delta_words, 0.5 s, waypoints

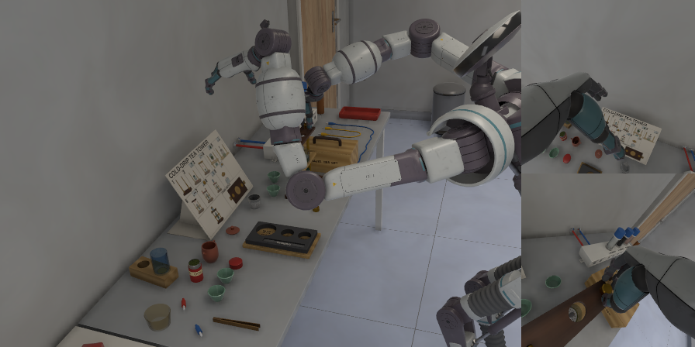R 121 914 2133, 0 100 0, -16 0 99, 22, tips 19 38 152, 36 87 156, 8 75 151. L -144 586 1747, -13 77 62, 98 0 20, 119, tips 21 14 152, 30 -130 154, 6 -130 154. Base. Camera 1189, -4 47 88, 100 8 0

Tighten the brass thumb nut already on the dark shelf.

R down 2 away 1 tipnear 1 cw 11 close 18t506524492i496479494m500498499 L right 0t500500500i500500500m500500500 B500500500
